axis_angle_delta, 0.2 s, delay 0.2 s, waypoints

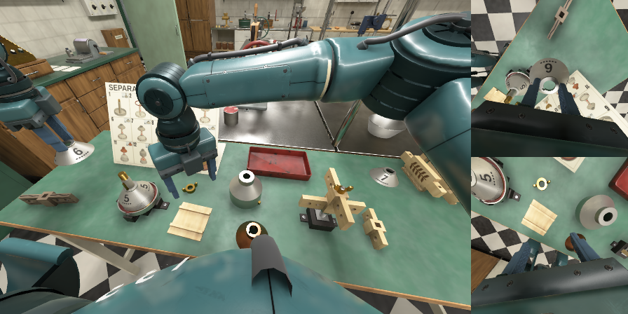R 319 140 1056, 0 0 -100, 67 -75 0, 79. L 372 507 1091, 2 -1 -100, 86 50 1, 37. Base. Camera 110 13 1355, 71 11 -69, 15 -99 0

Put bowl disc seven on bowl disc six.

right position: 5.0 -6.4 -0.4; rotation: 0.46 0.89 0.03 0.5
left position: -1.1 -6.2 -0.3; rotation: 0.02 0.00 -1.00 31.8; gripper: 2.7
base: 0.0 0.0 0.0
